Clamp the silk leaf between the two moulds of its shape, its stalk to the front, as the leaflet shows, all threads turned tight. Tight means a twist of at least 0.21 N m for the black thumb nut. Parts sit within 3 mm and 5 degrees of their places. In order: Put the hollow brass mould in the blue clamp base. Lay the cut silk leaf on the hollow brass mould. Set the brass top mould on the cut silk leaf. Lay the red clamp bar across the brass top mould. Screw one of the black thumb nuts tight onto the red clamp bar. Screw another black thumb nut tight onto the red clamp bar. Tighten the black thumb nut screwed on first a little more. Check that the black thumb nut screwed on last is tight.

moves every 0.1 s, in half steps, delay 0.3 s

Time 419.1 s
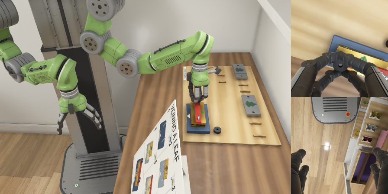C537 R423667428500600500599500512126t518426647i518574647m482574647r482426647e365626473 L539671465500600500518500402000t520502644i518496644m482500644r482507645e471636486

L499492496500496500500t499502500i500503498m500500498r500494497
L499492496499492499500t499511503i500492502m500489502r500505501
L499494499499486499500t499514503i500489502m500486502r500509502
L497494500500470500500t498514503i500489502m500486502r500510502
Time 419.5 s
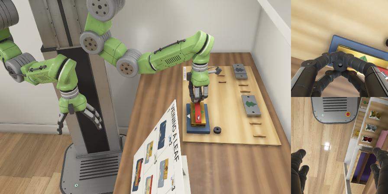C537 R423667428500600500599500512126t518426647i518574647m482574647r482426647e365626473 L539671464500600501518501402000t520502644i518495644m482499644r482507645e471636486

L497496503500448500500t498509501i500489502m500487502r500509501
L494496506500418500500t499502500i500490502m500488502r500503500
L494496506500394500500t500499500i500491502m500490502
L496498504500382500500i500497501m500498501r500499500
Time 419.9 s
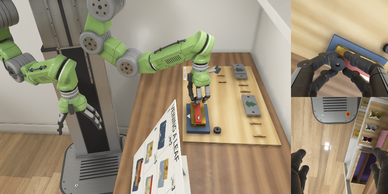C537 R423667428500600500599500512126t518426647i518574647m482574647r482426647e365626473 L540670463500600500535500406012t519516647i518488646m482489645r482515647e471635486

L499500501500382500500t500499500i500502500m500503500
L500500500500382500500i500504499m500505499r500499500
L500500500500382500500e496488501
L499498501500384500500
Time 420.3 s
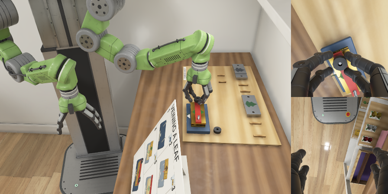C537 R423667428500600500599500512126t518426647i518574647m482574647r482426647e365626473 L539670464500600500591500459020t518516647i518480647m482479647r482517647e470631487

L499496501500384500500e500496500
L496498501500382500500e500504500
L497500500500382500500e500506500
L499498501500382500500e500500500
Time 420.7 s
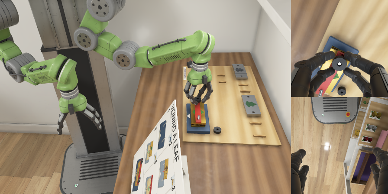C537 R423667428500600500599500512126t518426647i518574647m482574647r482426647e365626473 L540670464500600500590500544017t518516647i518483647m482483647r482516647e469627487

L499498501500382500500e500498500
L499498501499382499500e499498501
L499498501499382499500e499500501
L499498501500382500500e500502500
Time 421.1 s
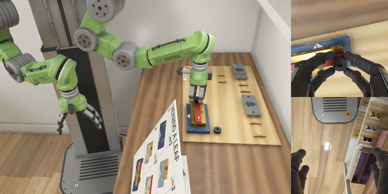C537 R423667428500600500599500512126t518426647i518574647m482574647r482426647e365627473 L540670464500600500523500597017t518516647i518483647m482483646r482516647e469627487

L497498500500382500500e501502499
L497500500500382500500e500500500
L499498501500382500500e500500500
L499498501499382499500e500500500
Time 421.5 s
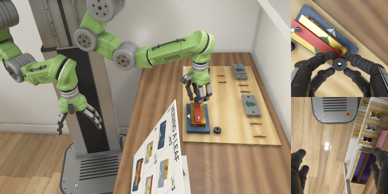C537 R423667428500600500599500512126t518426647i518574647m482574647r482426647e365627473 L540670464500600500439500579017t518516647i518483647m482483646r482516647e469627487

L499498501499382499500e499500501
L499498501500382500500e500500500
L499498501500382500500e500502500
L497500500500382500500e499502501
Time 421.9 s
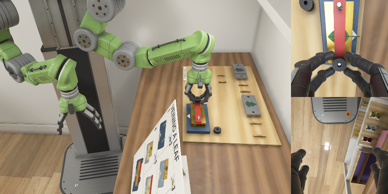C537 R423667428500600500599500512126t518426647i518574647m482574647r482426647e365627473 L540670464500600500400500503017t518516647i518483647m482483646r482516647e469627487

L497498500500382500500e497498500
L499498501500382500500e497498500
L497498503500386500500
L499498501500408500500e496492501
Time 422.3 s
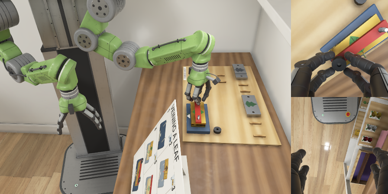C537 R423667428500600500599500512126t518426647i518574647m482574647r482426647e365627473 L540670464500600500434500424017t518516647i518483647m482483646r482516647e469627487

L497498500500434497500
L499498501500464497500
L499498501500488500500
hold
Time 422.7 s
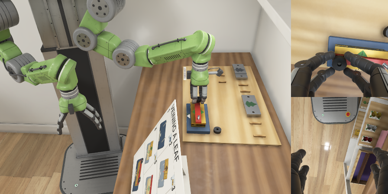C537 R423667428500600500599500512126t518426647i518574647m482574647r482426647e365627473 L540670464500600500504500400017t518516647i518483647m482483646r482516647e469625487

hold
L497498500500506500500t500497500i500503500m500503500r500497500
L497498500500510500500t500494500i500505500m500505500r500495500
L499498501500510500500i500505500r500495500
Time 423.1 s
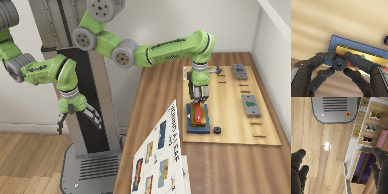C537 R423667428500600500599500512126t518426647i518574647m482574647r482426647e365627473 L540670464500600500514500401017t518516647i518483647m482483646r482516647e468625487

L499498501500514500500t500494500i500505500m500505500r500495500
L499500501500530500500t500500499i500501500m500501500r500495500
L499500501500552500500r500495500
L497498503500578500500t500495498i500506497m500505498r500495498
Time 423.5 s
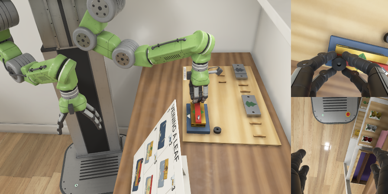C537 R423667428500600500599500512126t518426647i518574647m482574647r482426647e365627473 L540670464500600500508500400008t518512647i518487647m482487647r482512647e468625487

L499498501500598500500t500489496i500514494m500512495r500489494
L499498501500606500500t500485495i500521491m500518492r500483491
L499498501500608500500t500487494i500520491m500518491r500482490
L499498501500610500500i500518491r500483491
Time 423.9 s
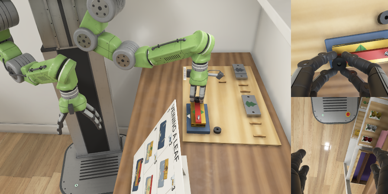C537 R423667428500600500599500512126t518426647i518574647m482574647r482426647e365627473 L539670464500600500462500407005t519509646i518488646m482490646r482509647e469627487

L497496500500610500500e500504500
L497496500500608500500e500496500
L497496500499608501500e500496500
L497496500500610500500e500498500
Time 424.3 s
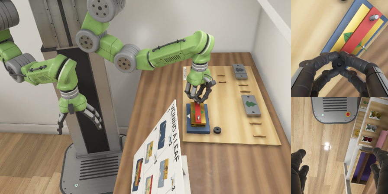C537 R423667428500600500599500512126t518426647i518574647m482574647r482426647e365627473 L540670464500600501407500464000t520506645i518491646m482493645r482507645e470630487

L499496499500610500500
L497496500500610500500e500498500
L497496500500608500500e499496501
L497498500500608500500e500496500
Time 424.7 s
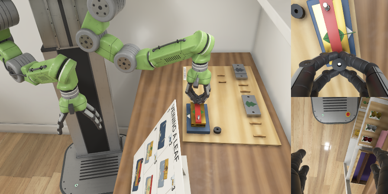C537 R423667428500600500599500512126t518426647i518574647m482574647r482426647e365627473 L540670464500600500410500544000t520506645i518491645m482493645r482507645e469630487

L497496500500610500500e500498500
L497496500500610500500
L497496500500610500500
L497496500500610500500
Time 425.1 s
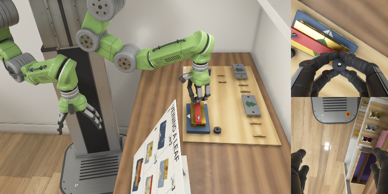C537 R423667428500600500599500512126t518426647i518574647m482574647r482426647e365626473 L540670464500600500480500598000t520506645i518491645m482493645r482508645e469630487

L497496500500608500500
L497496500500608500500
L497496500500610500500
L497496500500610500500
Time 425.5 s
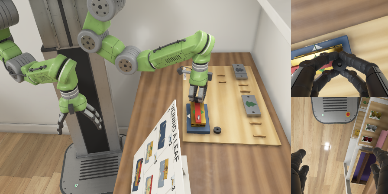C537 R423667428500600500599500512126t518426647i518574647m482574647r482426647e365626473 L540670464500600500550500587000t520506645i518491645m482494645r482508645e470632487

L497496500500608500500
L497496500499608499500
L499496501499608499500
L499496501500610500500
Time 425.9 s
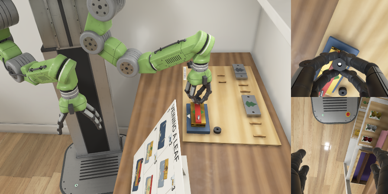C537 R423667428500600500599500512126t518426647i518574647m482574647r482426647e365626473 L540671464499600500597500523000t520506645i518491645m482494645r482508645e471635486

L499496501500610500500
L499496501500608500500
L499496501499604499500
L497496500499588499500
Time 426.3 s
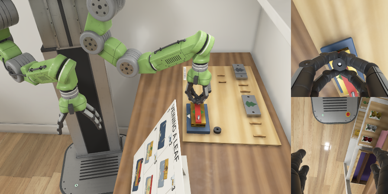C537 R423667428500600500599500512126t518426647i518574647m482574647r482426647e365626473 L539671464499600500583501444000t520506645i518491645m482494645r482507645e471636486

L497496500500566500500
L497496500500536500500
hold
hold
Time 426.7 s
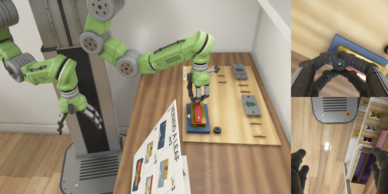C537 R423667428500600500599500512126t518426647i518574647m482574647r482426647e365626473 L539671464500600500527500404000t520505645i518491645m482494645r482507645e471636486

L497498500500498500500m500514493r500484492
L499498499500496500500t499495497i500512495m500508496r500489495
L499498499500492500500t499504500i500501499m500498500r500500499
L499498501500486500500t499510502i500494501m500491502r500508501
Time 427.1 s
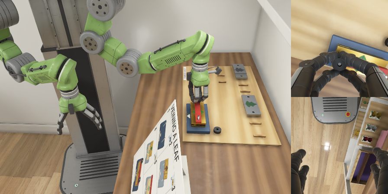C537 R423667428500600500599500512126t518426647i518574647m482574647r482426647e365626473 L539671464500600500518500402000t520505645i518491645m482494645r482507645e471636486

L499498501500470500500t499510502i500493501m500491502r500509501
L497498500500448500500t499509501i500493501m500491501r500509501
L497500500500418500500t499503500m500494501r500504501
L499500501500394500500i500499500m500499500r500501500
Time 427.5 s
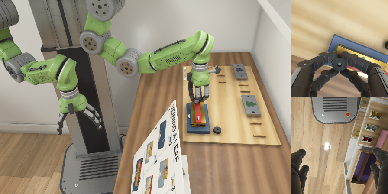C537 R423667428500600500599500512126t518426647i518574647m482574647r482426647e365626473 L540670464500600500526500404008t519512646i518488646m482489646r482511646e471635486

L497498503500384500500t500499500i500501500r500499500
L497498503500382500500t500499500
L499498501500382500500
L499498501500382500500e494486503
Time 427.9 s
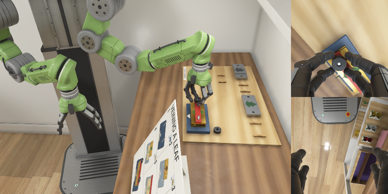C537 R423667428500600500599500512126t518426647i518574647m482574647r482426647e365626473 L540671464500600500580500440018t518517647i518483647m482483647r482517647e470632486

L497498500501384499500e497498500
L499498501501384499500
L499498501500382500500e499496501
L497498500499382499500e500504500
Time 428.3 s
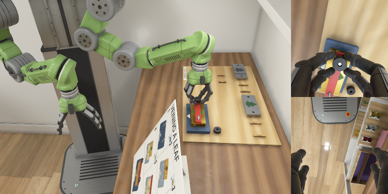C537 R423667428500600500599500512126t518426647i518574647m482574647r482426647e365626473 L539671464500600500597500524016t518516647i518484647m482484647r482516647e469627487

L499498501500382500500e500506500
L499498501500382500500e503500500
L499500501500382500500e500500500
L497498500499382499500e499500501
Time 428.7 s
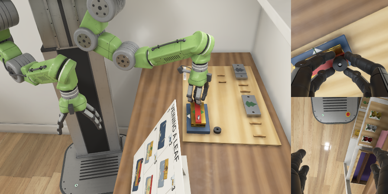C537 R423667428500600500599500512126t518426647i518574647m482574647r482426647e365627473 L539671464500600500544500590016t518516647i518484647m482484647r482516647e469627487

L497498500499382499500e500500500
L499498501500382500500e500500500
L499498501500384500500e500500500
L499498501499384499500e500500500
